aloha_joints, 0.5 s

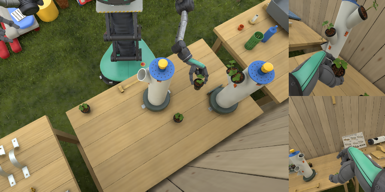R joints 32 59 29 99 102 -89 28, 447 -380 518, 12 78 -62, 98 0 19, 42, tips 15 8 125, 15 85 125, 6 44 74, -10 40 66, -22 39 60. L joints 0 38 -2 114 -23 -65 134, 540 438 191, 86 4 -51, 0 -100 -8, 33, tips 15 -14 124, 15 -79 125, 6 -45 63, -10 -43 56, -22 -42 51. Torso joints 246. Base. Camera 938 129 1138, -32 1 -95, 3 100 0
[-0.004, 0.669, -0.034, 1.986, -0.402, -1.142, 2.342, 0.34, 0.015, -0.014, 0.124, 0.015, -0.079, 0.125, 0.006, -0.045, 0.063, -0.010, -0.043, 0.056, -0.022, -0.042, 0.051, 0.567, 1.031, 0.506, 1.729, 1.780, -1.560, 0.491, 0.43, 0.015, 0.008, 0.125, 0.015, 0.085, 0.125, 0.006, 0.044, 0.074, -0.010, 0.040, 0.066, -0.022, 0.039, 0.060, 0.246, 0.000, 0.000, 0.000]

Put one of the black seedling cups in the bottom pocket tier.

[-0.343, 0.800, 0.189, 2.144, -0.359, -0.695, 2.410, 0.18, 0.016, -0.029, 0.122, 0.016, -0.064, 0.123, 0.006, -0.044, 0.063, -0.010, -0.043, 0.056, -0.022, -0.042, 0.051, 0.565, 1.030, 0.507, 1.730, 1.778, -1.560, 0.491, 0.43, 0.016, 0.008, 0.125, 0.015, 0.086, 0.125, 0.006, 0.044, 0.074, -0.010, 0.040, 0.066, -0.021, 0.039, 0.060, 0.246, 0.000, 0.000, 0.000]
